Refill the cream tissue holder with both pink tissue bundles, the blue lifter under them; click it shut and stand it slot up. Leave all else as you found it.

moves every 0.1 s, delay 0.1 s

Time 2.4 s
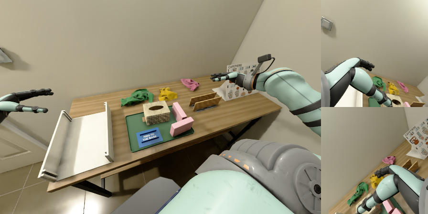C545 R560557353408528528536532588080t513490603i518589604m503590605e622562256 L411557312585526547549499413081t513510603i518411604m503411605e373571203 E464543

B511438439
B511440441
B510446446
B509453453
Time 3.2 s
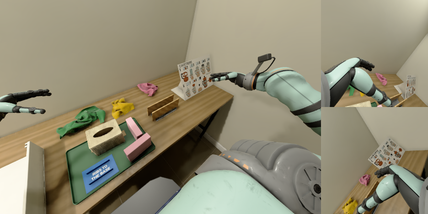C546 R558557352408527527536532588080t513490603i518589604m503590605e620561254 L410556311584526547549499413081t513510603i518411604m503411605e371571200 E464543

hold
hold
hold
hold
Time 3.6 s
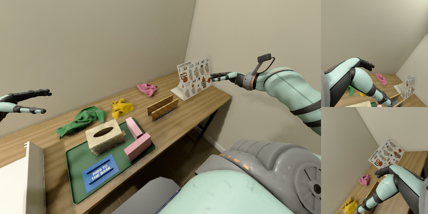C545 R559556353408528528536531588080t513490603i518589604m503590605e622562257 L411557312584526547549499413081t513510603i518411604m503411605e373571203 E464543

hold
hold
hold
hold
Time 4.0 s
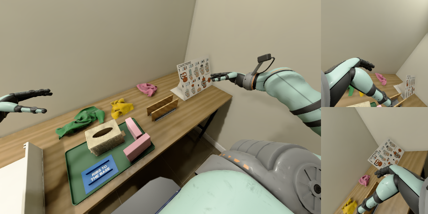C545 R559557353408528527536532588080t513490603i518589604m503590605e621562256 L411557312584526547549499413081t513510603i518411604m503411605e372571202 E464543

Rt500499500i500501500
Rt500494498i500507497m500504498
Rt500487493i500515492m500511494
Rt499483489i500518488m500516490
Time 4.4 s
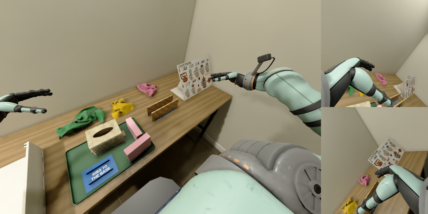C545 R559557353408528528536532588080t512484601i518595602m503594603e621562256 L411557312584526547549499413081t513510603i518411604m503411605e373571203 E464543

Rt499485488i500517487m500517488
Ri500512490
Ri500507493
Rt501498498i500504495m500502498
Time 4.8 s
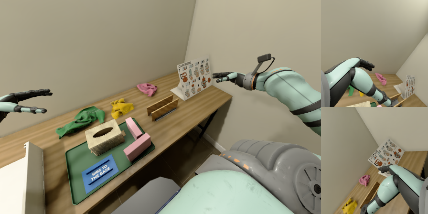C545 R559557353408528528536532588080t512470590i518609593m503610592e621562256 L411557312584526547549499413081t513510603i518411604m503411605e373571203 E464543

Ri500503496
Ri500503496
Ri500502496
hold
hold
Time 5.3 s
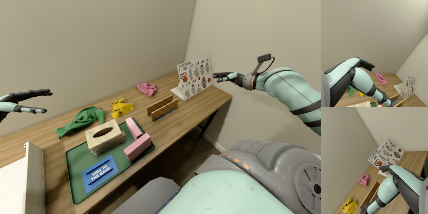C545 R559557353408528528536532588080t513469589i517611590m503611591e621562256 L411557312584526547549499413081t513510603i518411604m503411605e373571203 E464543

Ri500499500 Lt501500500i500499500
Ri500499501 Lt520487502i501492497m500496499
Ri500499501 Lt544462495i502484491m500486497
Lt549438479i504471480m500470489
